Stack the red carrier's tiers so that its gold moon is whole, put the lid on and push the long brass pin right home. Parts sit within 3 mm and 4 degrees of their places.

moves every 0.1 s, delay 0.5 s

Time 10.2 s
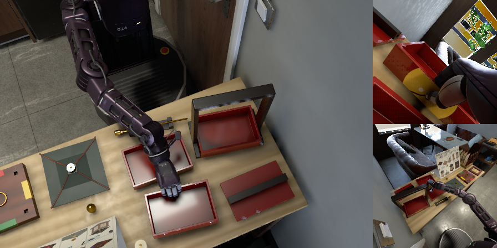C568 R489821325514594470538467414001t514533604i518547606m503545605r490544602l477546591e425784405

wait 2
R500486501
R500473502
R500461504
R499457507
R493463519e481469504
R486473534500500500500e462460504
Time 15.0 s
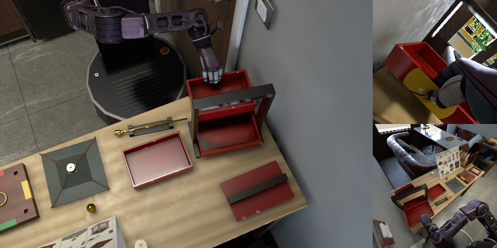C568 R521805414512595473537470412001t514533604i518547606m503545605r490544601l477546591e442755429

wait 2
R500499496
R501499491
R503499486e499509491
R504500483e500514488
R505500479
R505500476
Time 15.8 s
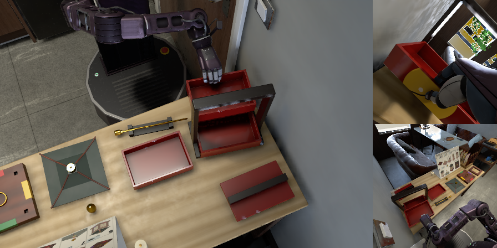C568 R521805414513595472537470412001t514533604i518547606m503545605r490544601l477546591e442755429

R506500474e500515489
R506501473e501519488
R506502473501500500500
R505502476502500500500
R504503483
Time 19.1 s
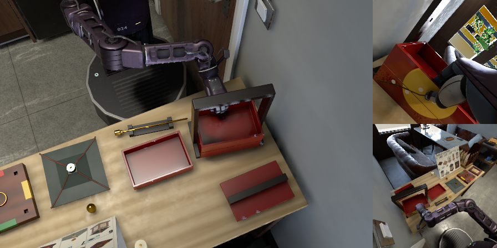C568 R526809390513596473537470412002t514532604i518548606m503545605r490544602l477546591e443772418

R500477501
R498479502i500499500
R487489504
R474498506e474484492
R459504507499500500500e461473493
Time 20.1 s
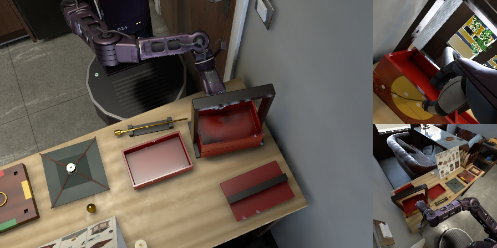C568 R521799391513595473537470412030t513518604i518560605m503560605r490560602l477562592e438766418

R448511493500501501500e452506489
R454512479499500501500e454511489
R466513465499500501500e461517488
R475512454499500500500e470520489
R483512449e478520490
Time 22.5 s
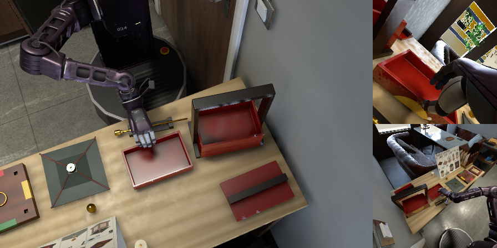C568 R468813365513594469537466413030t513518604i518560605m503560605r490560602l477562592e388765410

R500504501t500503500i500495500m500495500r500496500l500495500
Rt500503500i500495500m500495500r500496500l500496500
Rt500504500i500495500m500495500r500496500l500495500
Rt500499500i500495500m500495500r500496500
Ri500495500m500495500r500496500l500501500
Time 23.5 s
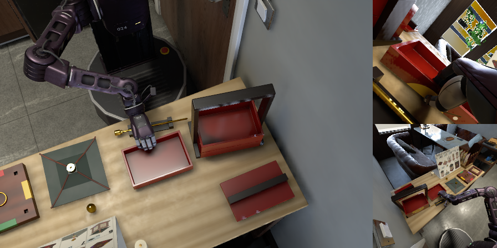C568 R468824364513594469537466413007t513527604i518546606m503545606r490548602l477548592e389770407

Ri497479489r501492496
Rt503532482r501494497
Ri498478488r501496498
Rt503532482
hold
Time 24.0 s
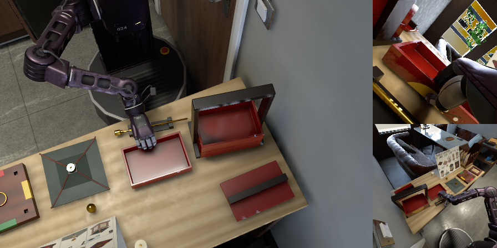C568 R468825364513594469537467413001t514530603i519545605m505544605r489544603l477547592e389770407

Rt502532482
Rt501532482
hold
Rt500533482
hold
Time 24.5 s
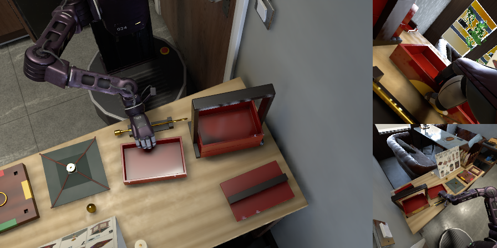C568 R468824364513594469537467413001t515531603i518545605m502542604r490540601l477545591e389770407

hold
hold
hold
R501488501
R500476503
R498467513
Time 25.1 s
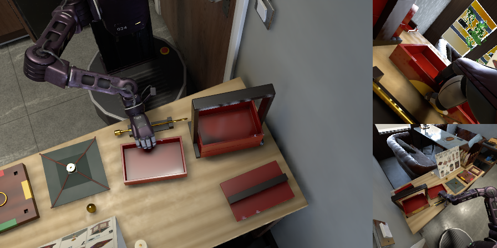C568 R468824364513594469537467413001t514531604i518546605m502542605r490541601l477545591e389770407

R496465524
R494467535500498500500e488477516
R493471542
R492475546500498500500
R492476547500498500500
R492476546500497500500e489480519
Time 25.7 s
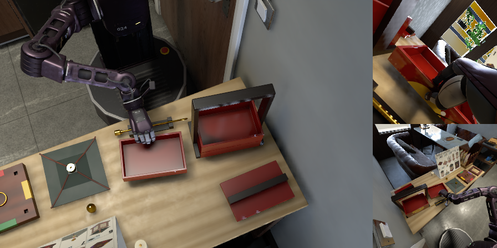C568 R468815367513594469537467413000t515531603i518546605m502543605r490541601l477545591e388766409

R492477544e490479520
R494481537500498500500e493479521
R496486527e495481520
R498492515e498487513
Re499495506
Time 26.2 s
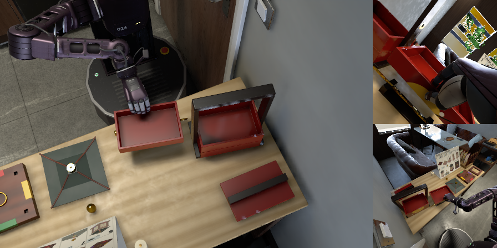C568 R464802388515594470540466414000t515531603i518546605m502543605r490541601l477545591e382756417

hold
hold
hold
R514499504
R529499507
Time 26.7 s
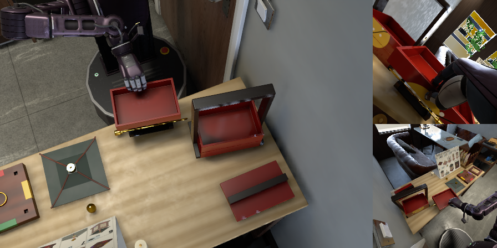C568 R462795402516594470541466415000t515531603i518546605m502543605r490541601l477545591e379747426

R545498511
R554498513e556488503
R557498514e560488508
R558498514e559490513
R558497513499499500500e557496514
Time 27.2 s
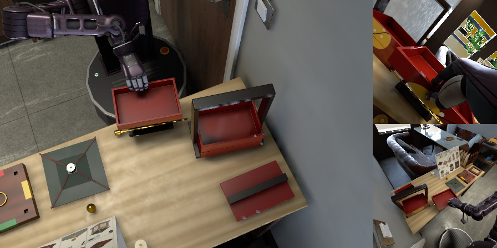C568 R465795402516594471541467415000t515532603i518546606m502543605r490541601l477545591e380746426

R558497514e556502514
R558498514
R556498513e551518505
R546498511e542523499
R534498508e531521498
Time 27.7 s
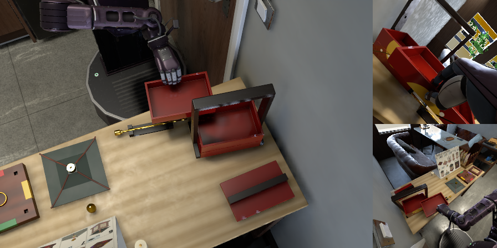C568 R491794408515594471542467415000t515532603i518546606m502543605r490541601l477545591e408741428

R518498504e517512499
hold
R500499501
hold
hold
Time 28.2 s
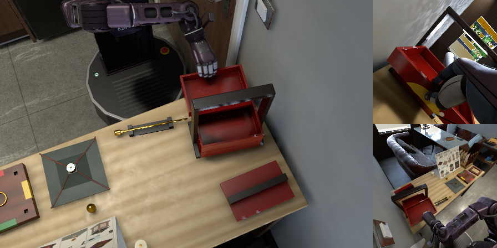C568 R518794414515595471542467415000t515532603i518546606m502543605r490541601l477545591e434747432

hold
hold
R499499500
R499499499
hold
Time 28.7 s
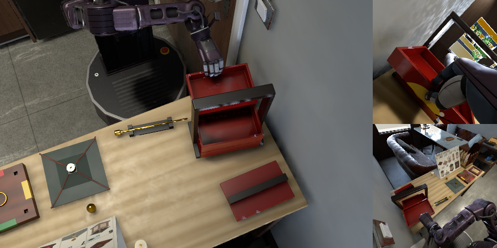C568 R521794414515594471542467416000t515532603i518546606m502543605r490541601l477545591e438750432

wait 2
R501499497
R502499492e501507493
R503500487e501513488
R504501483
R505500479
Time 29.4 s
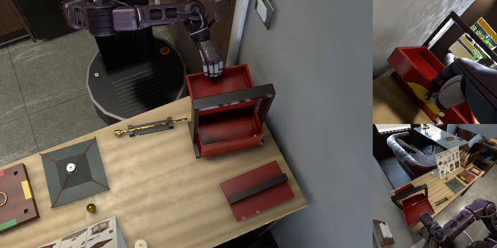C568 R521794414515594471542467416000t515532603i518546606m502543605r490541601l477545591e438750431

R506500476
R507501474
R507502473500500500500e504518488
R506502474501500500500
R505502476502500500500
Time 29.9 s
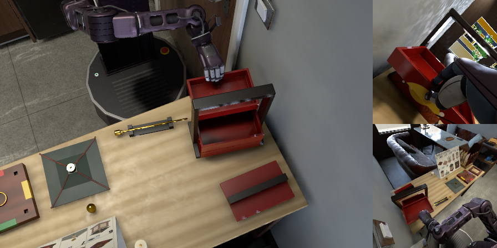C568 R522794409515594471542467416000t515532603i518546605m502543605r490541601l477545591e438754428

R504503483
R503504490501500500500
R501504496
R500503499e501506496
R500502501e500508495
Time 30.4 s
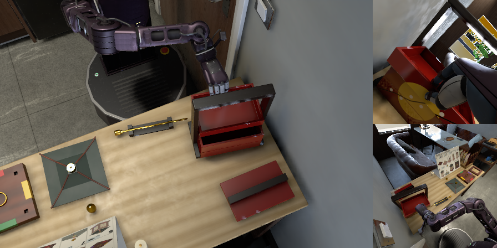C568 R525795395515595472542468415000t515532603i518546606m502543605r490541601l477545591e440761423

R500502501498500499500e500507496
R500501500
R500500500498500500500
R500500500
hold
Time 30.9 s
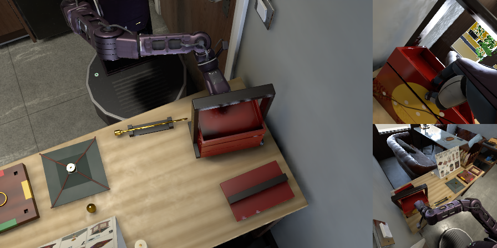C568 R526797390514596474543470414000t515532603i518546606m502543605r490541601l477545591e441765421

R500500502499500499500
hold
R500499502499500500500
hold
hold
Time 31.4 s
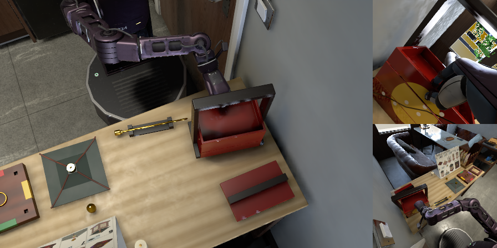C568 R526798389515595472542468415000t515532603i518546605m502543605r490541601l477545591e441767420

hold
hold
R500499502
hold
hold
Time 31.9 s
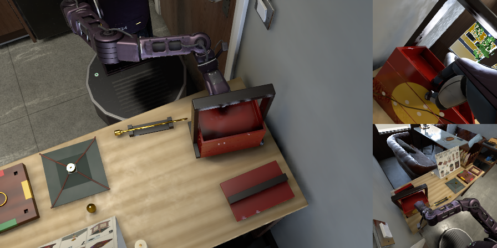C568 R526798390515595471542468415000t515532603i518546606m502543605r490541601l477545591e441767420

hold
Rt501517493i499488495m501495497r500498499
Rt500501500i500499500m500499500r500499500
Rt500498500i500502500m500502500r500502500l500502500
R500499502t499496500i500504500m500504500r500504500l500505500
Rt499490500i500510499m499513500r500516501l499510500
R500499501t498485500i500515499m500516499r500514500l499513501
Rt498491501i500511500m501513500r500509500l500511501
Rt499497500i500504500m502506500r500507500l500507500
hold
Rt500501500r500504500l500502500
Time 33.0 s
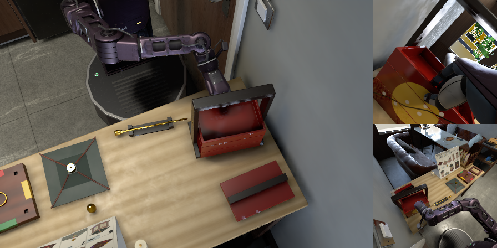C568 R526798390515595471542467415007t515528604i518550606m502546605r490544602l477549591e441766420

hold
R500499501
R500497501
R500496501
R499491501
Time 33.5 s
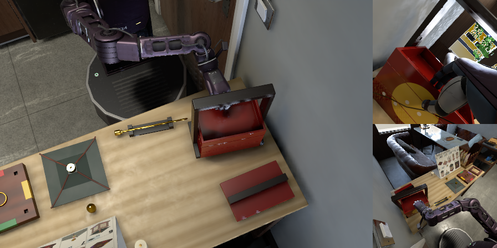C568 R526798390515595471542467415030t513518604i518560605m503560605r490560602l477561591e441766420

R499483501
R500477501
R500476502
R493483503501500500500
R480493504503500499500e480490492
R466502505506499499500e463483489
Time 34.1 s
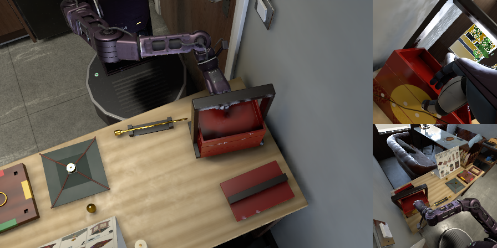C568 R526796390515595471542467415030t513518604i518560605m504560605r490561602l477563592e441766420

R453506507508499499500e451475491
R446508509510500499500e444473495
R443508511511500499500e441482494
R443509509511499499500e442494491
R443509507512499499500
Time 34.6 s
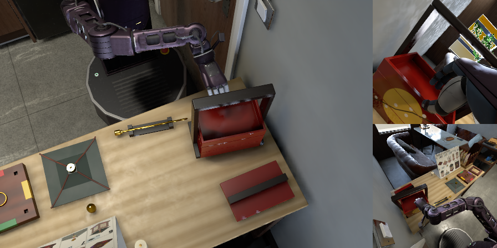C568 R521788391516595474542469415030t513518604i518560605m504560605r490561602l477563592e438762421

R448511498514499499500
R456514484516499498500
R470517469519499498500
R484517458520499498500
R494515457517499498500
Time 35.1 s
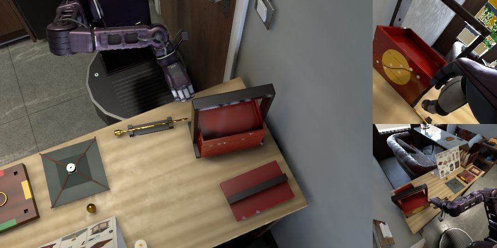C568 R494792396519598490543483411030t513518604i518560605m504560605r490561602l477563592e411753417

R499512464513499498500e507519490
R500508477508500499500
R501503490
hold
hold
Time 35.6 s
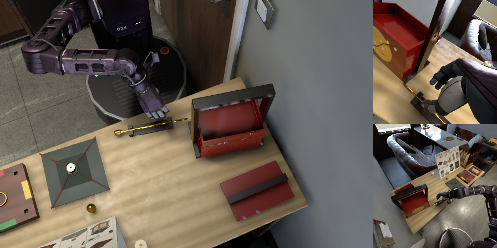C568 R478800384523595520544508411030t513518604i518560605m504560605r490561602l477563592e391764410

hold
R500500501500500500500
B501500500
B507500500
B518500500
B531501500
